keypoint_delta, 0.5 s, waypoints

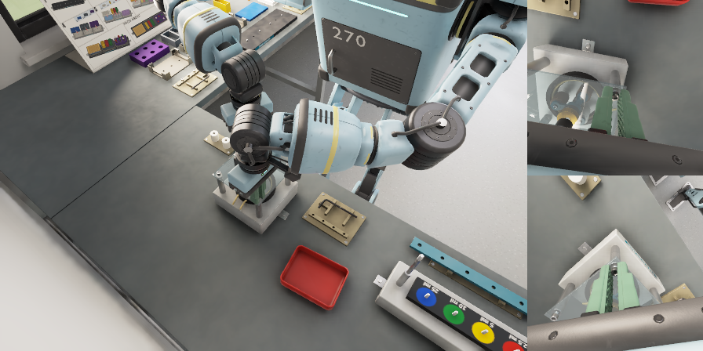R -56 643 593, 0 100 0, 91 0 41, 8. L -35 643 425, 0 100 0, -64 0 -76, 9. Base. Camera 781, -3 80 60, 100 3 0

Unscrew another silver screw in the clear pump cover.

R500498500486501495514501504 L500500500489500489511500511 B500500500
